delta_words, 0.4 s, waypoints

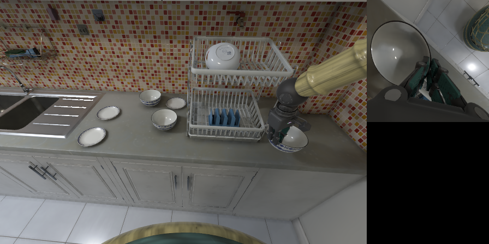R 380 467 422, 19 98 7, -92 20 -33, 7. Base. Camera 1495, 0 67 74, 100 0 0

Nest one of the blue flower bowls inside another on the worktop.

R left 147 up 5 near 14 cw 5 close 7 B500500500
